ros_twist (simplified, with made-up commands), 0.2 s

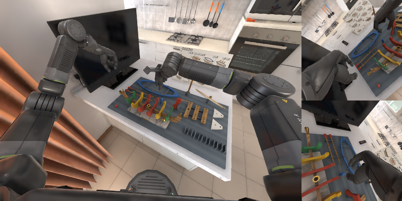R 560 -23 1093, 0 0 -100, 97 25 0, 24, tips 14 28 125, 24 67 126, 7 67 125, -10 40 66, -22 39 59. L 590 254 1187, -1 0 -100, -78 63 0, 13, tips 15 -27 124, 16 -67 126, 6 -43 74, -10 -40 66, -22 -39 60. Base. Head 3 47. Camera 73 5 1486, 68 3 -73, 5 -100 0

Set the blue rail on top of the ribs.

right_twist: {linear: {x: 0.000, y: 0.000, z: 0.000}, angular: {x: 0.00, y: 0.00, z: 0.00}}
right_gripper: {position: 0.024}
right_thumb: {thumb_x: 0.000, thumb_y: 0.000, thumb_z: 0.000}
right_index: {index_x: 0.000, index_y: 0.000, index_z: 0.000}
right_middle: {middle_x: 0.000, middle_y: 0.000, middle_z: 0.000}
right_ring: {ring_x: 0.000, ring_y: 0.000, ring_z: 0.000}
right_little: {little_x: 0.000, little_y: 0.000, little_z: 0.000}
left_twist: {linear: {x: 0.000, y: 0.000, z: 0.000}, angular: {x: 0.00, y: 0.00, z: 0.00}}
left_gripper: {position: 0.026}
left_thumb: {thumb_x: 0.000, thumb_y: 0.062, thumb_z: 0.008}
left_index: {index_x: 0.000, index_y: -0.068, index_z: 0.007}
left_middle: {middle_x: -0.002, middle_y: -0.016, middle_z: 0.071}
left_ring: {ring_x: 0.000, ring_y: 0.000, ring_z: 0.000}
left_little: {little_x: 0.000, little_y: 0.000, little_z: 0.000}
cmd_vel: {linear: {x: 0.000, y: 0.000}, angular: {z: 0.00}}
head: {pan: 0.00, tilt: 0.00}
